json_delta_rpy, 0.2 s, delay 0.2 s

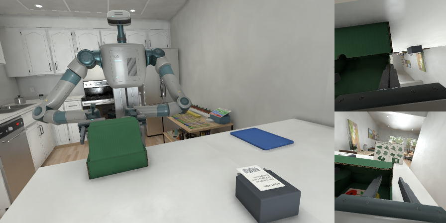R 578 -229 1058, 98 0 -21, 0 -100 -1, 60. L 596 -18 1055, 98 1 -20, -2 100 -1, 2. Base. Camera 1368 -119 1325, -93 30 -22, 32 95 -6

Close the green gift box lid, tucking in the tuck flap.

{"right": {"position": {"x": -16.6, "y": -12.6, "z": 5.6}, "rotation": {"roll": -2.8, "pitch": 1.2, "yaw": 4.0}}, "left": {"grip": 0.00}}
